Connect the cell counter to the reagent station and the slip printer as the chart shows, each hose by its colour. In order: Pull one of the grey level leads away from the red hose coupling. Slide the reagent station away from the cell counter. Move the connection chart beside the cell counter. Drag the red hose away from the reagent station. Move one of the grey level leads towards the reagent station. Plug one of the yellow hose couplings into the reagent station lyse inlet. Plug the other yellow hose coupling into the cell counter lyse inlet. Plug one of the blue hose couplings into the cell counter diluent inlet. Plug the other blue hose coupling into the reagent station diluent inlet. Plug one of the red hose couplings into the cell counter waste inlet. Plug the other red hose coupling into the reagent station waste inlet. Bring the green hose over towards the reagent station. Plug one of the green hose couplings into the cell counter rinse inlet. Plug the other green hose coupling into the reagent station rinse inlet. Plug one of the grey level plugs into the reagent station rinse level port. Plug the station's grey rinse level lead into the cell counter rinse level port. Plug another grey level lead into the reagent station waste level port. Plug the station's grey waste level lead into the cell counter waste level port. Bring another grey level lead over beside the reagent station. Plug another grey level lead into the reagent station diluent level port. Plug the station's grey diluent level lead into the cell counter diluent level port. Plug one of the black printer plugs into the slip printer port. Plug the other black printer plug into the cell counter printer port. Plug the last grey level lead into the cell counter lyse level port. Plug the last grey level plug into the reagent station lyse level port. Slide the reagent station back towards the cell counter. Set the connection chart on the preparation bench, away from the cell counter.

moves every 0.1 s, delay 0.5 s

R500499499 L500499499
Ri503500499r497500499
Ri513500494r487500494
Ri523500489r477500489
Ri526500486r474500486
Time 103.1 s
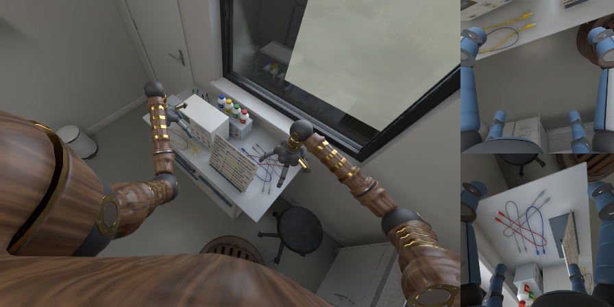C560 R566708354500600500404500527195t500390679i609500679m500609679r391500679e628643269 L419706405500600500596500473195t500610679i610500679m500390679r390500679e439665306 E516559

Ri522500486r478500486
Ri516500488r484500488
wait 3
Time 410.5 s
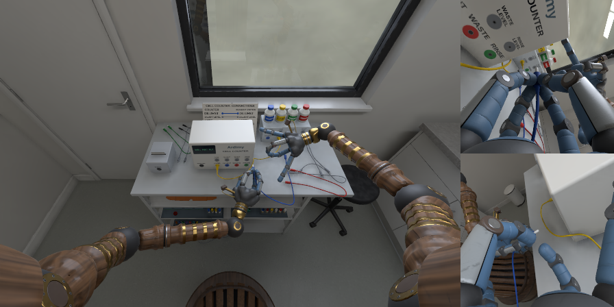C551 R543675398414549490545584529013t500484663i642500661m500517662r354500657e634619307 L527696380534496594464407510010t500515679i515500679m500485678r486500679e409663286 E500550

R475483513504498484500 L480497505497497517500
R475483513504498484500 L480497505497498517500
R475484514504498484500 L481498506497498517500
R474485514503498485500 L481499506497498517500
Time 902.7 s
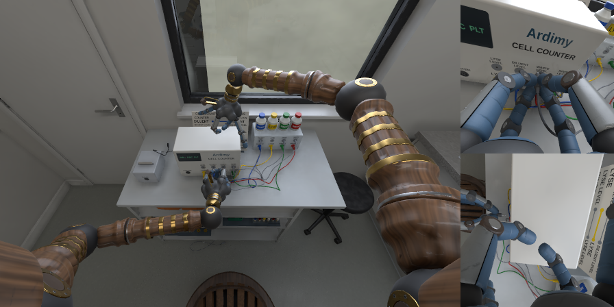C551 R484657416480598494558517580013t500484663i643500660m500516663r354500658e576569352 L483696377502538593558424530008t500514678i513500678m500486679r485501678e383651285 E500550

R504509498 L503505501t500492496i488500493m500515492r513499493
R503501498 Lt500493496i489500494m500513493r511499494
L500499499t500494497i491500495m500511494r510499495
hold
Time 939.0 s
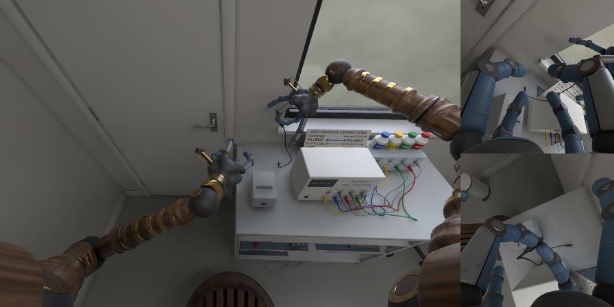C551 R555635408438578497574560530004t500489662i615500677m499512662r384500677e644579315 L507639367534529590490406534056t500538679i538500679m500462679r462500679e392661276 E500550

R493478500494503518500 L515471508502500484500e534514493
R493480501494503518500 L517468508502500484500
R493481501494502518500 L518467508502501484500e542510497
R493485500495502515500 L516472508502501488500e526501512
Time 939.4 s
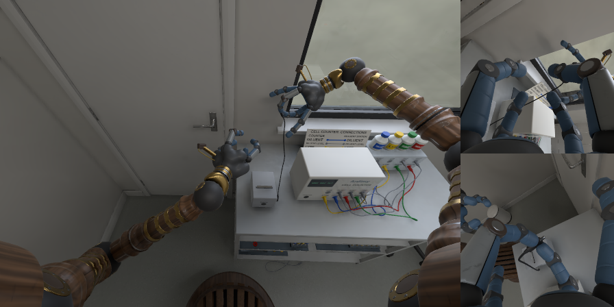C551 R552621409419559496557580521004t500489662i615500677m499512662r384500677e644587313 L514628371538519591468411532056t500538679i538500679m500462679r462500679e403667274 E500550

R493488500496501512500 L513477507501500493500e505489533
R493488500496501510500 L512477507501500495500e498483542
R492488500496501511500 L514477510501500496500e503482541
R493486500496500513500e485525503 L518478514e509480544
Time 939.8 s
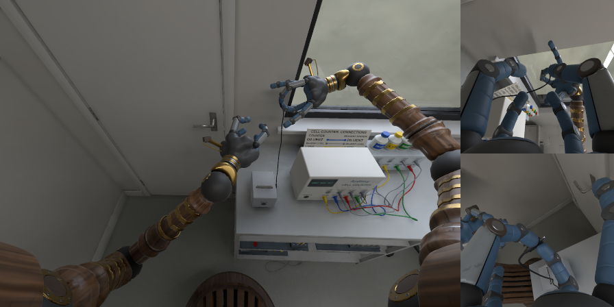C551 R550611410406535495534593511004t500489662i615500677m499512662r384500677e642597312 L522614375541508591448421531056t500538679i538500679m500462679r462500679e420672272 E500550

R495487500496500512500e483525504 L519483515e512484535
Re490514503 L513496514e511494514
L506504510e505501500
hold
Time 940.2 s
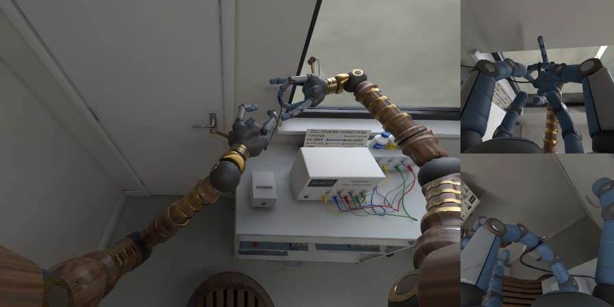C551 R547606410402518495518598504004t500489662i615500677m499512662r384500677e639604312 L528604380542504591441425531056t500538679i538500679m500462679r462500679e422666288 E500550

L498500499
hold
hold
L499500499
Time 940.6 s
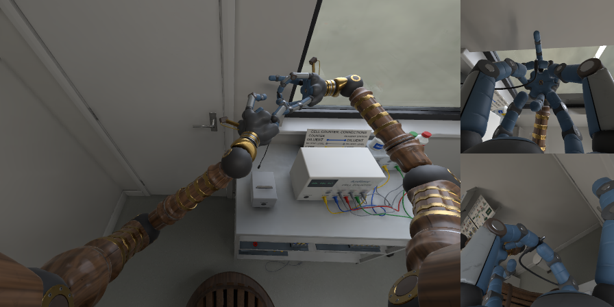C551 R546602410400507495507600500004t500489662i615500677m499512662r384500677e635610311 L534601386542504591441425531056t500538679i538500679m500462679r462500679e426662296 E500550

hold
R498499498 L498499499
hold
hold
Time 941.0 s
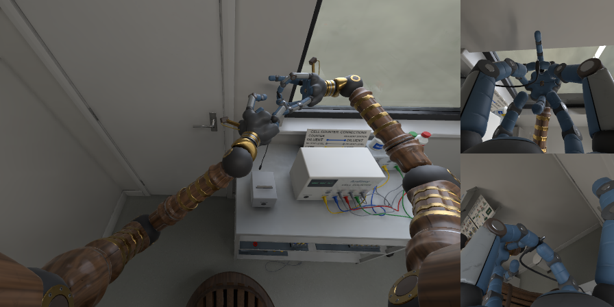C551 R546602410400507495507600500004t500489662i615500677m499512662r384500677e635610312 L535602386542504591441425530056t500538679i538500679m500462679r462500679e427663296 E500550

hold
hold
hold
hold
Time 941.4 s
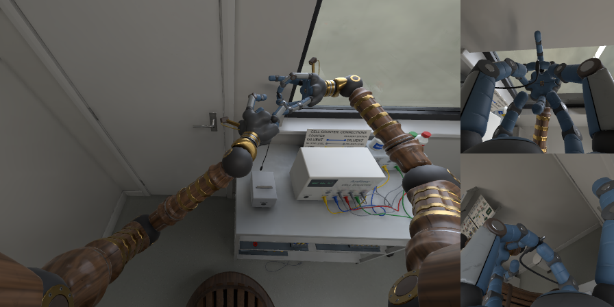C551 R546602410400507495507600500004t500489662i615500677m499512662r384500677e635610312 L534602387542504591441425530056t500538679i538500679m500462679r462500679e427663296 E500550

hold
hold
hold
hold
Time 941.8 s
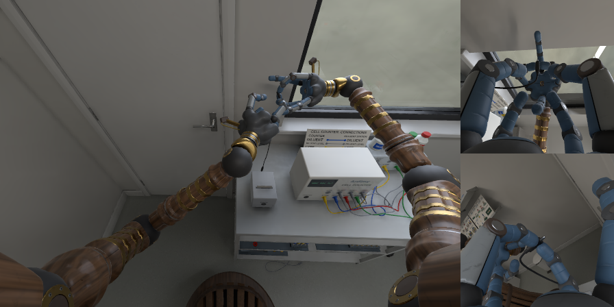C551 R546603410400507495507600500004t500489662i615500677m500512662r384500677e635610312 L534602387542504591441425530056t500538679i538500679m500462679r462500679e427663296 E500550

hold
hold
hold
hold
